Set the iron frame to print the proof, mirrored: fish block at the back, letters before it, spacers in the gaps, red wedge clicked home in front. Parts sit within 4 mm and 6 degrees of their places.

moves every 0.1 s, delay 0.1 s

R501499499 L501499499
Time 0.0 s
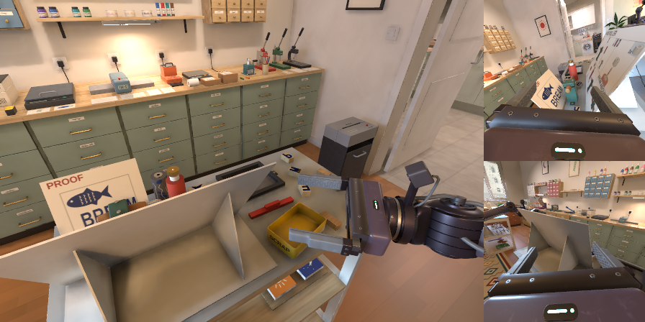C533 R521569324405507532531487594110e605611246 L393576320572507569564533431110e376587201 E489533

R501498499 L501498499
R501495499e500495500 L501494499e500494501
R501490499e500489500 L501489499e500488501
R501485499e500484500 L501484499e500483500
R501480499e501481501 L501480499e499480500
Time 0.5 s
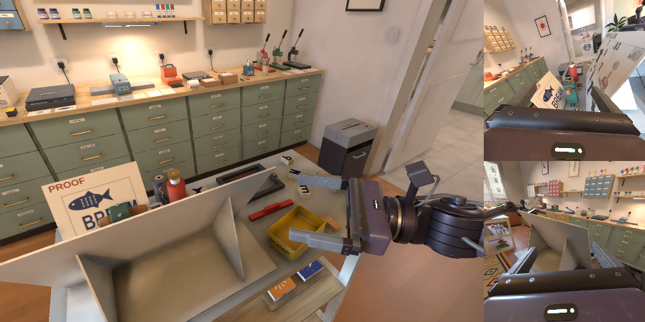C533 R521569324405507532531487594110e605612246 L393576320572507569564533431110e376588201 E489533

R501476499e501479503 L501476499e499479501
R501474499e502478504 L501474499e499479502
R501477499e501479502 L500476499e499479501
R501480499e500480500 L501479499e499480501
R501480499e500480500 L501480499e500480501
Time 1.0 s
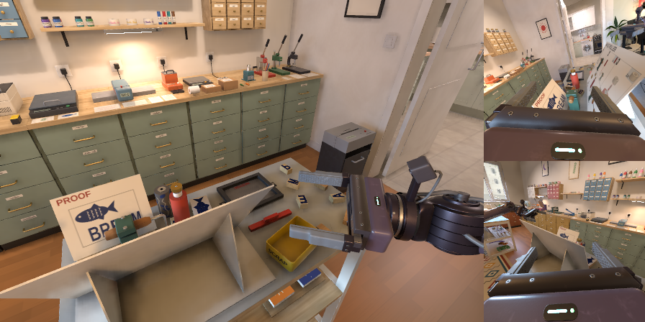C533 R521567324405507532531487594110e606612247 L393575320572507569564533431110e375588202 E489533

R501479499e500479500 L501479499e500479500
R501479499e500479500 L501478499e499478500
R501479499e500479501 L501478499e499479500
R501479499e500480500 L501479499e500479501
R501479499e500479500 L501479499e500479500
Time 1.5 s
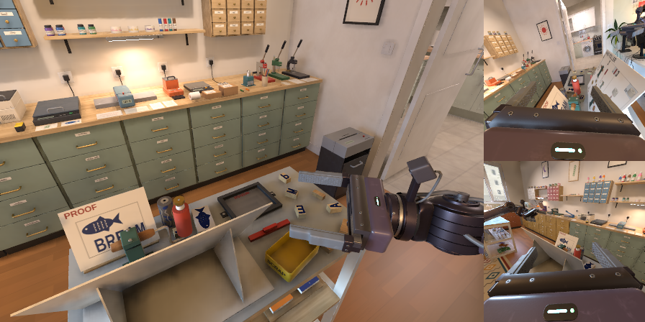C533 R521567324405507532531487594110e606612247 L393575320572507569564533431110e376588202 E489533

R501479499e501479500 L501479499e500479500
R501479498e501479501 L501478498e499479501
R501480498e500480500 L501479498e499479500
R501481499e500480500 L501481499e500479500
R501479499e500480501 L501479499e499479501
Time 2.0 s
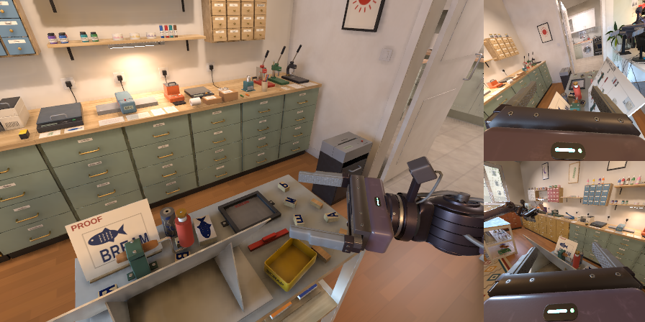C533 R521567324405507532530487594110e606612247 L393575320572507569564533431110e376588201 E489533

R501480499e500480501 L501479499e499480501
R501481499e500480500 L501480499e500480501
R501479499e500479501 L501479499e500479501
R501478499e501478501 L501478499e499478501
R501480499e500479500 L501480499e500479500
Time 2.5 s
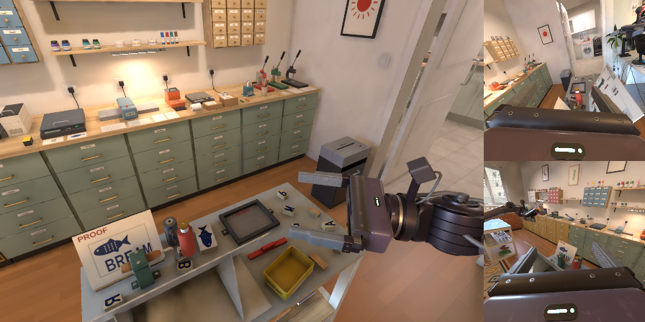C533 R521567324405507532531487594110e605612247 L393575320572507569564533431110e376588201 E489533

R501485499e499481496 L501484499e500480500
R501490499e499486496 L501489499e500485500
R501495498
hold
hold
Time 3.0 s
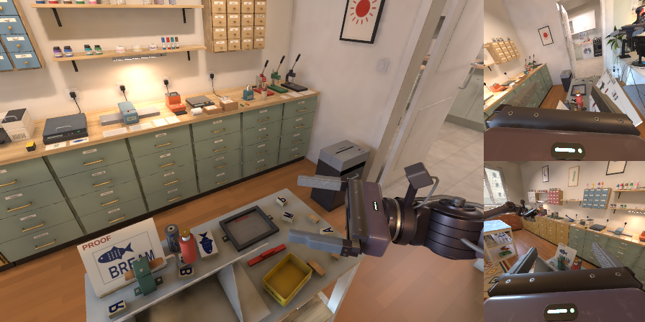C533 R521569324405507532531487594110e605611246 L393577320572507569564533431110e376587201 E489533

hold
L501498498
hold
E510503
E532511
E563522
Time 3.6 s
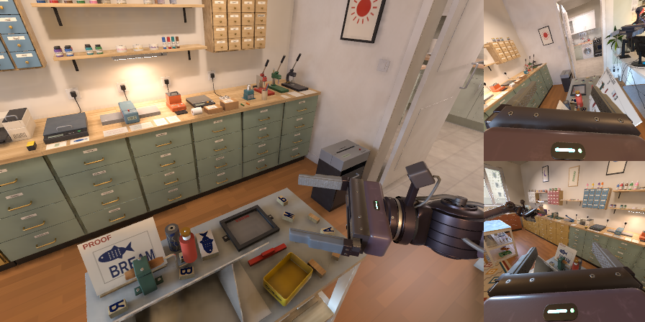C533 R522569324406507532531487594110e605611245 L394576321572507569563533430110e376587202 E489533

E595533
E622542
R501499499 E640548
E649550
E646549
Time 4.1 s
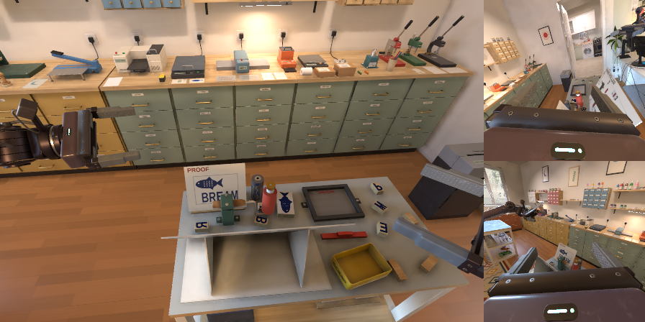C543 R566565301434507575574487566110e599607191 L454573362597507524520533408110e379584268 E519543

E632545
E609537
E577527
hold
hold
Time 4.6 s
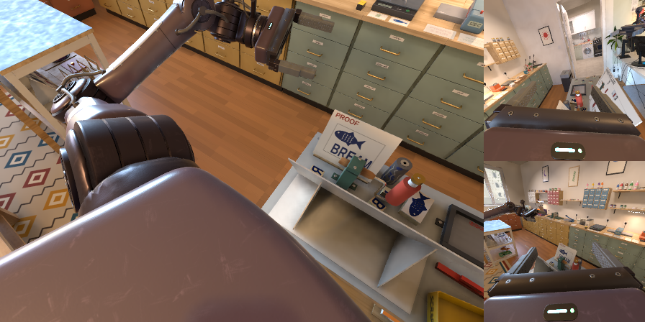C556 R595561244497507600599487504110e551603138 L547568363590507457457533416110e429579338 E558557

hold
hold
hold
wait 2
B499501500
B496507497
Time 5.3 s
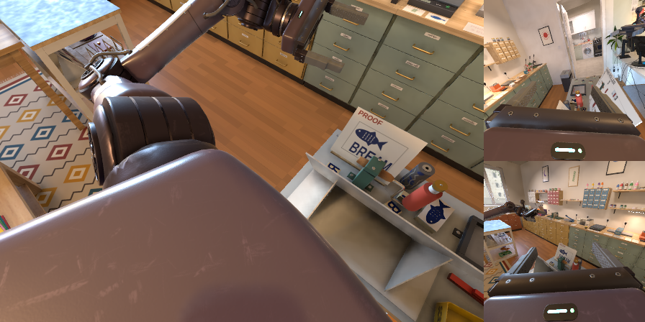C558 R596561238503507600599487498110e545603135 L555568360587507451452533419110e436579342 E562558

B491516494
B485526490
B480535487
B476543484
B473549482
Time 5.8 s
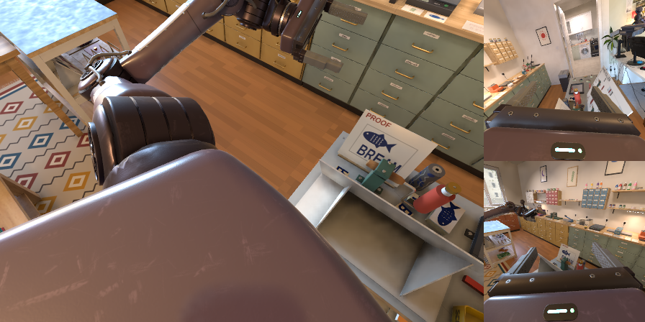C558 R595561238503507600599487498110e547603135 L554568360587507451452533419110e437579341 E562558

B471553480
B470556478
B470556478
B470554480
B472551481
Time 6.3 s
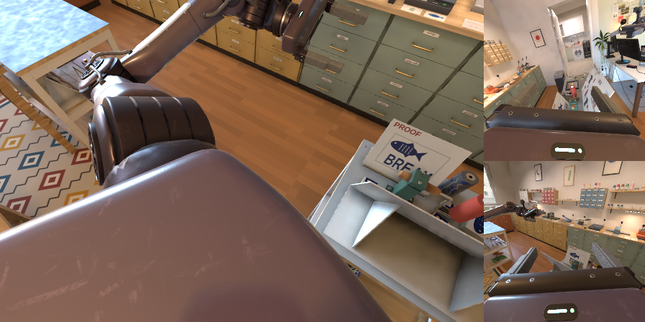C558 R596561238503507600599487498110e549603134 L555568360587507451452533419110e439579340 E562558

B475546482
B478539485
B482531488
B488522492
B494512495
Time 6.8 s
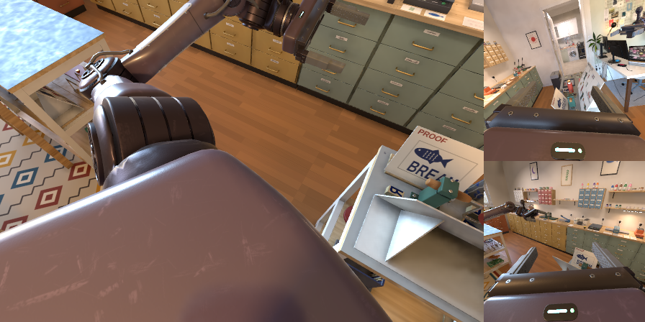C558 R596560238503507600599487498110e548603134 L556568359587507451452533419110e439579341 E562558

hold
B500503496
B500508492
B500515487
B501520483
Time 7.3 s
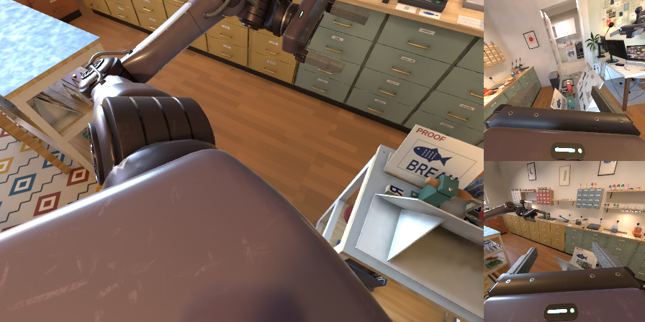C558 R596561239503507600599487498110e545603137 L555568360587508451452533419110e435579343 E562558

B501525479
B501530475
B501534470
B502537466
B502541463
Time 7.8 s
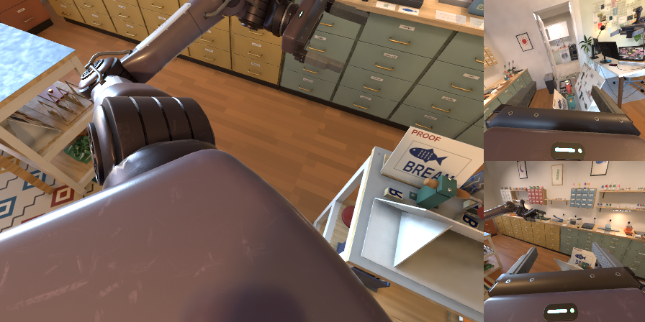C558 R596561238503507600599487498110e547603135 L555568360587507451452533419110e436579340 E562558

B502545460
B502549457
B503552454
B504555452
B504557450
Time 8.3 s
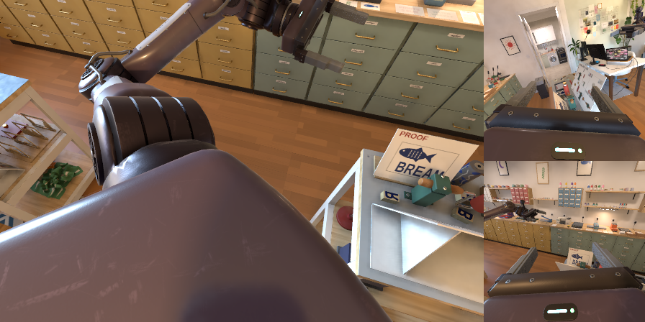C558 R596561238503507600599487498110e549603134 L555568360587507451452533419110e436579339 E562558

B504559448
B504560446
B504561445
B504562445
B504563444
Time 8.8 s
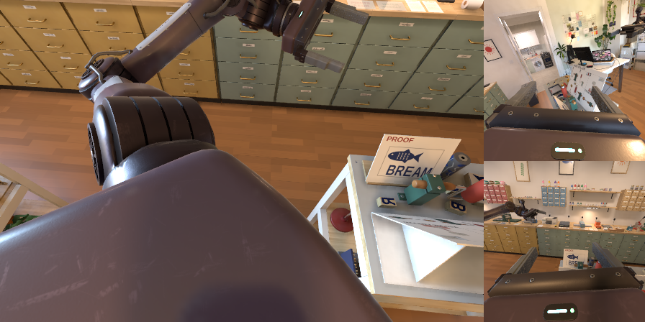C558 R596561238503507600599487498110e549603134 L555568360587507451452533419110e436579338 E562558

B504563444
B504562445
B504561446
B504560446
B504559448
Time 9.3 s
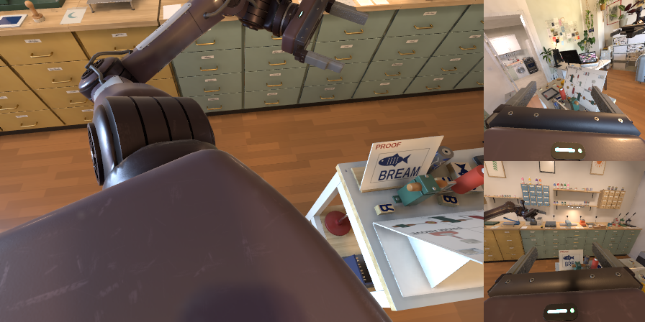C558 R596561238503507600599487498110e549603134 L555568360587507451452533419110e436579338 E562558

B504556450
B503554452
B503551455
B503548458
B502544461
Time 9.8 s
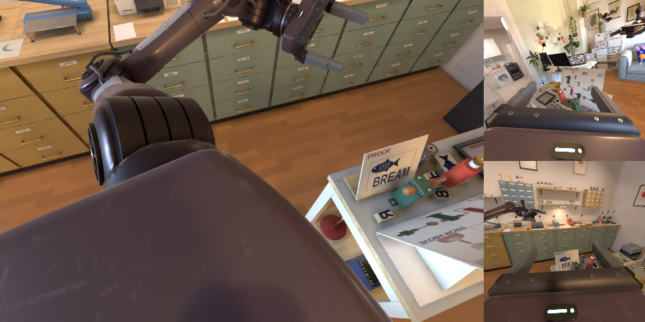C558 R596560238503507600599487498110e548603134 L555568360587507451452533419110e436579339 E562558

B502540464
B502536467
B501532471
B501528475
B501523480
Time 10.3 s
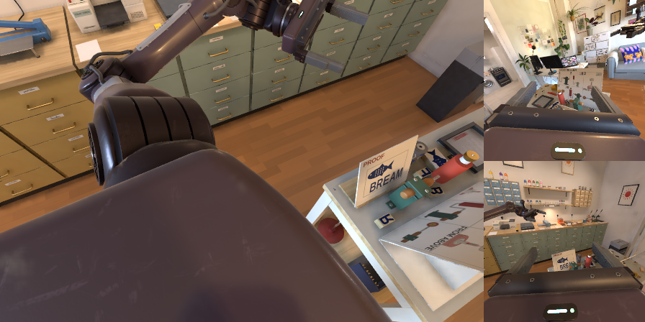C558 R596561238503507600599487498110e547603134 L555568359587507451452533419110e436579340 E562558

B500518484
B500513488
B500508493
hold
hold
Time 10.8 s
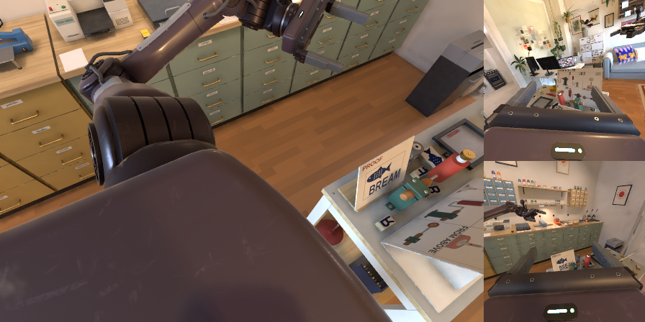C558 R596561238503507600599487498110e546603135 L555568359587507451452533419110e437579341 E562558

hold
B500501499
B500505496
B500510492
B499515487
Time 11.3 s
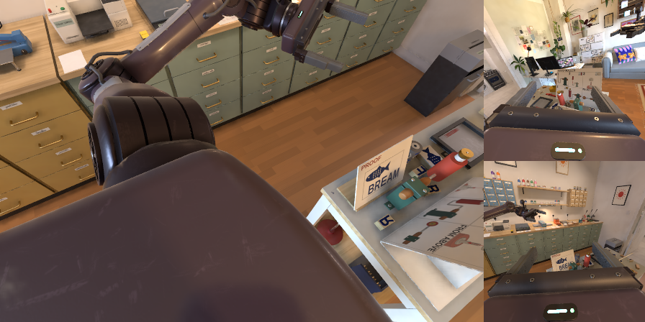C558 R596561238503507600599487498110e545603136 L555568360587507451452533419110e436579342 E562558

B499520483
B499524480
B499529476
B499533472
B499537468
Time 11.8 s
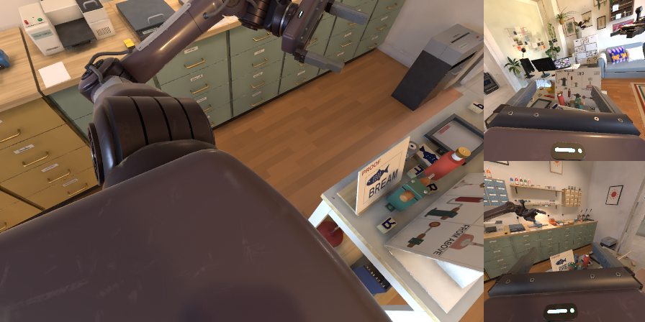C558 R596561238503507600599487498110e547603135 L555568360587507451452533419110e436579341 E562558

B499541465
B499545462
B500548459
B500551456
B499554454
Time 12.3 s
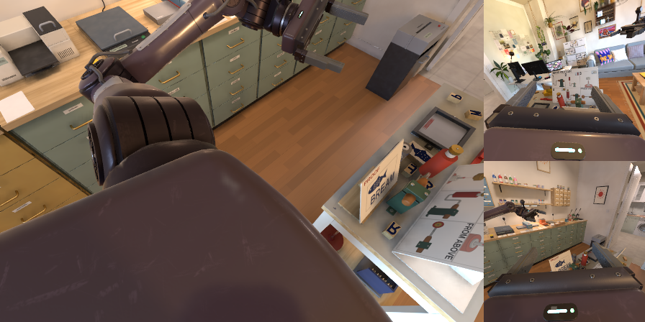C558 R596561238503507600599487498110e549603134 L555568360587507451452533419110e436579339 E562558

B499557452
B500559450
B500560449
B500561448
B500563446
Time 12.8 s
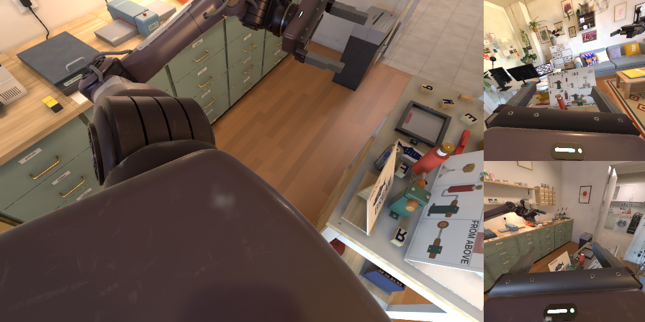C558 R596561238503507600599487498110e549603134 L555568360587507451452533419110e436579338 E562558

B500564446
B500564446
B500563446
B499562447
B499561448
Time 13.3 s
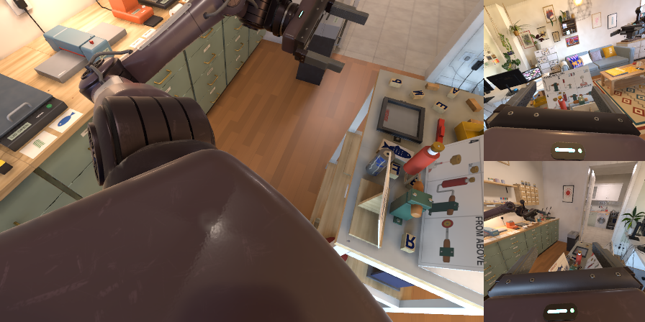C558 R596560238503507600599487498110e550603134 L555568360587507451452533419110e436579338 E562558

B500560449
B500559450
B500557451
B499554454
B499552456
